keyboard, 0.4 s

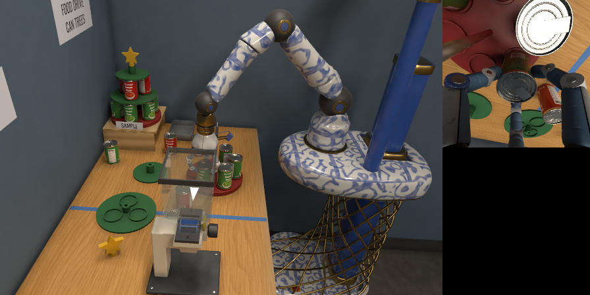R -26 701 991, -1 100 0, -18 0 -98, 47, tips 0 -31 146, 28 15 146, -27 15 146. Base. Camera 797, 3 53 85, 100 -5 0

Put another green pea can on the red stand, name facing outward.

> f7 x15 thumb 0 -3 2 index 4 3 2 middle -5 3 2
